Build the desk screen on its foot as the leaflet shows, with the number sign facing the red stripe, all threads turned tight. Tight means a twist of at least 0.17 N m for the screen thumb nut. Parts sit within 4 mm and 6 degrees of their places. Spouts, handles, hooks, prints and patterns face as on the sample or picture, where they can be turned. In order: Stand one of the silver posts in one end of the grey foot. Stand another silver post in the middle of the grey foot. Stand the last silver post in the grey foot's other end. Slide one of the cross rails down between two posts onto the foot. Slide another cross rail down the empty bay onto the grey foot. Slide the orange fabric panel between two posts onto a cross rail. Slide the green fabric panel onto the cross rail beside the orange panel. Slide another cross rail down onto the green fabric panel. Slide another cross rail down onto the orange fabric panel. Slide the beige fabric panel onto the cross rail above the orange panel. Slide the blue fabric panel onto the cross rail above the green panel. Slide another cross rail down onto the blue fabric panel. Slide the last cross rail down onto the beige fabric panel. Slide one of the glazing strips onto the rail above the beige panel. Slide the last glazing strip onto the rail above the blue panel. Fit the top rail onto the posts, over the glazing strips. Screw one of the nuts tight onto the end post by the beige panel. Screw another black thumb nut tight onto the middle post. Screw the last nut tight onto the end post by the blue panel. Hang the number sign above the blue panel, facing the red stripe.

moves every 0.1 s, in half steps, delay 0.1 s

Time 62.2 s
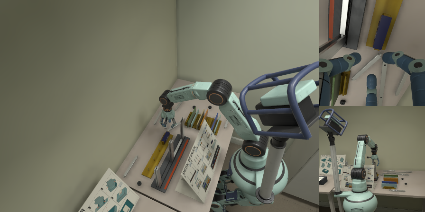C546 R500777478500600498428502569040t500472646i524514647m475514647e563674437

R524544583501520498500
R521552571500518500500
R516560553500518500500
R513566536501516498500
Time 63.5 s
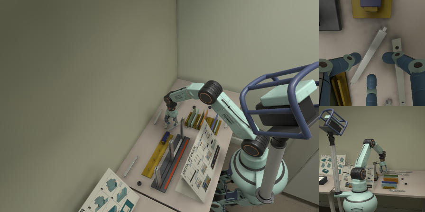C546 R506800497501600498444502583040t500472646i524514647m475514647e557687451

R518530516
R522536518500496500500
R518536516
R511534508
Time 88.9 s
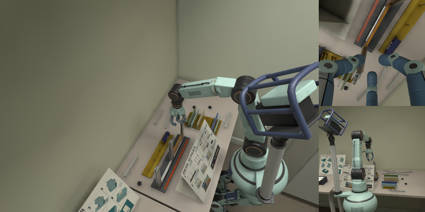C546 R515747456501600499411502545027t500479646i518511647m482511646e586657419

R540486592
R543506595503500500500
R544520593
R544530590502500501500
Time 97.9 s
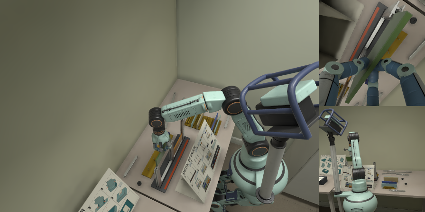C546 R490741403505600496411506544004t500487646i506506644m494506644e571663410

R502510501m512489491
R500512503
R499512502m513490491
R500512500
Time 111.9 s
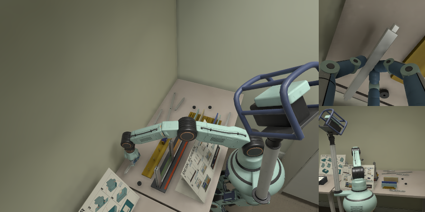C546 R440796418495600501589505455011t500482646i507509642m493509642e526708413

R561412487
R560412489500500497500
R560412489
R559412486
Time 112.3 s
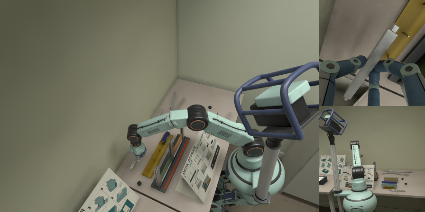C546 R453777415496600501589504455011t500482646i507509642m493509642e538687412

R562412485
R565416485
R567420486500498497500
R572422485
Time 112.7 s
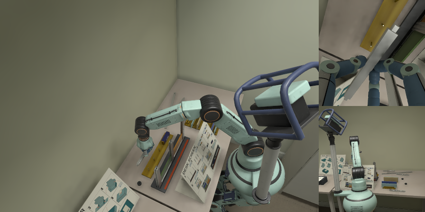C546 R468759412496600501589504455011t500482646i507509642m493509642e553672411

R577430481498500496500
R584442482499500494500
R584468482
R580494481498498496500
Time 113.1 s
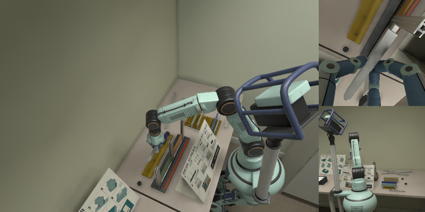C546 R486747408498600501590502456011t500482646i506509642m493509642e570661411

R553518488
R523530495
R506522499
hold
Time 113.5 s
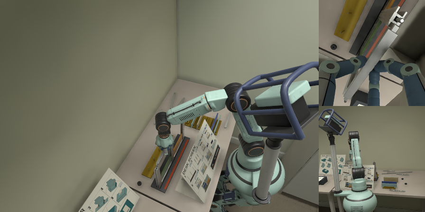C546 R493751406499600500590501456011t500482646i506509642m493509642e574659411

R500500500
hold
hold
R500504500
R501510498
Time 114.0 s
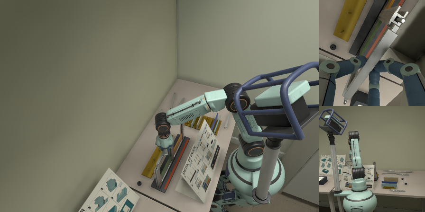C546 R493751406499600500590501456011t500482646i506509642m493509642e574659411

R503512500
R503510500
R500510500
R500512500
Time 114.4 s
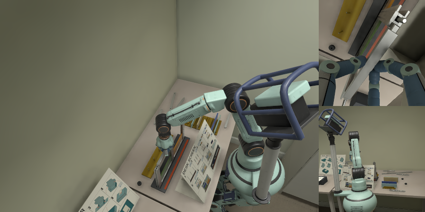C546 R493754406499600500590501456011t500482646i506509642m493509642e573659411

R500512500
R500508500
hold
hold
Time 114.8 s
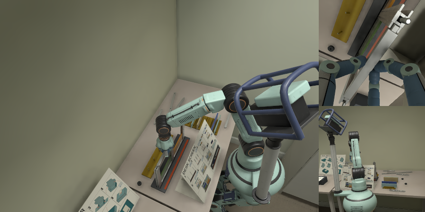C546 R493756406499600500590501456011t500482646i506509642m493509642e573659411

R500502500
R500518500
R500536500
R500558500
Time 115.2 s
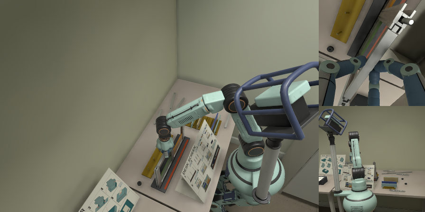C546 R493759406499600500590501456011t500482646i506509642m493509642e572660411

R500574500
R500586500
R500588500
R500584500499500502500
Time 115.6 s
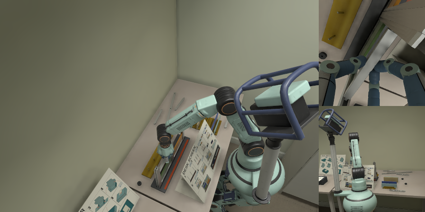C546 R493778406499600500590500456011t500482646i506509642m493509642e563665410

R500568500
R500546500
R500528500
R500512500
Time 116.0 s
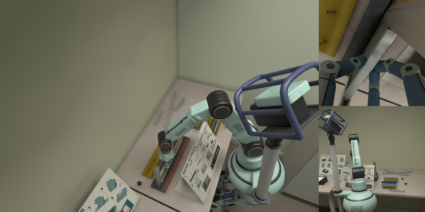C546 R493789406499600499590501456010t500482646i506509642m493509642e557668410

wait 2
Rt500513493i493492495m507492495
Rt500504497i503498500m498498500
Rt500494500i513504504m487504504
Rt500490501i517506505m483506505
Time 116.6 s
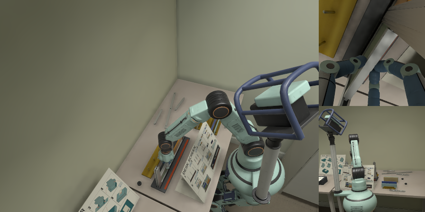C546 R493789406499600499590501456012t500481646i507509642m493509642e557668410

Rt500490501i518506504m482506504
Rt500494501i510503502m490503502
Rt500499500i504501500m496501500
hold
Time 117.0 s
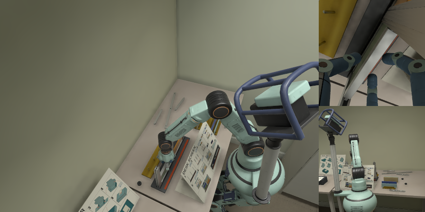C546 R493789406499600499590501456042t500471647i525514647m475514647e557668410

Ri499500500m501500500
hold
R500490500500502500500
R500472500500508500500
R500448500500518500500
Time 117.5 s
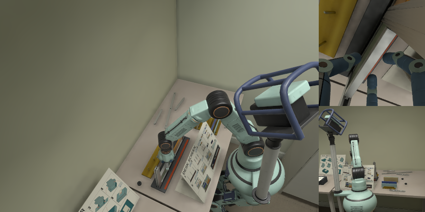C546 R493788406499600499589501455040t500472646i524514647m476514647e558668410

R500424500500526500500
R500404500500530497500
R500396500500534497500
R497394500500536500500
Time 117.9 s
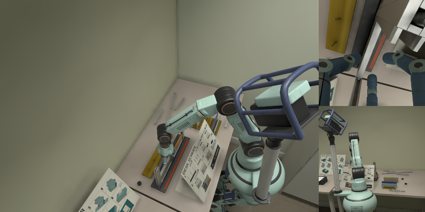C546 R493770406499600499579500438040t500472646i524514647m476514647e566663410

R497392500500536500500
R500394503500534497500
R501398506500536497500
R502408514501536498500
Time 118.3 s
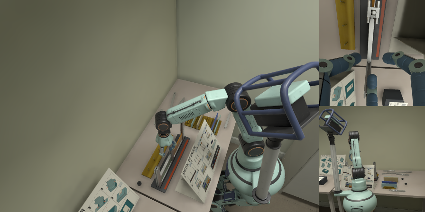C546 R493744407499600499556500417040t500472646i524514647m476514647e576658411

R503422524501536498500
R506438533498536499500
R506452543498536499500
R509466553501536498500
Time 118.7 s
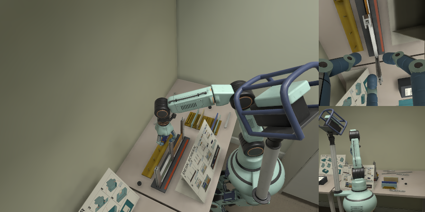C546 R494731412499600499535499406040t500472646i524514647m476514647e580657412

R509480563501536498500
R512494573501536498500
R514506584501536498500
R516516590501536498500
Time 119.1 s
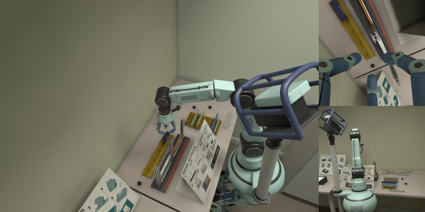C546 R497727429500600499505499400040t500472646i524514647m476514647e581656415

R517526596500536500500
R516532598500536500500
R517532600503536500500
R518532599503536500500
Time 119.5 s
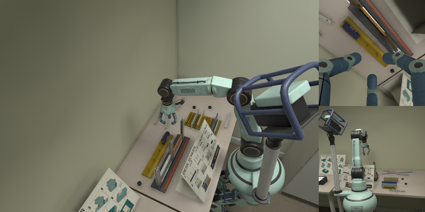C546 R501734450500600498477498403040t500472646i524514647m476514647e579657419

R519532597501536498500
R518532599501536498500
R517532600503536500500
R518532599503536500500
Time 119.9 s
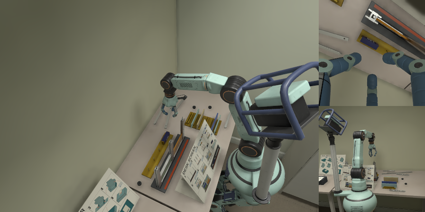C546 R505740472500600498452499413040t500472646i524514647m476514647e575660426

R516534598501536498500
R516538595501536498500
R516540595503536500500
R516542595503536500500
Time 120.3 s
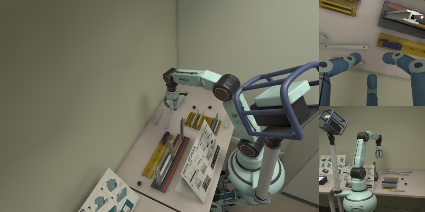C546 R509748493501600498429499429040t500472646i524514647m476514647e570666437

R517544593501536498500
R516548590501536498500
R515552589503536500500
R515554589503536500500
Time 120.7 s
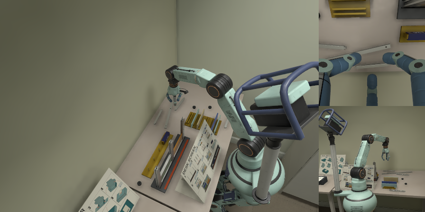C546 R512759513501600498413500451040t500472646i524514647m476514647e565675450

R514556586503536500500
R514560584503536500500
R514562584503536500500
R514564584503536500500
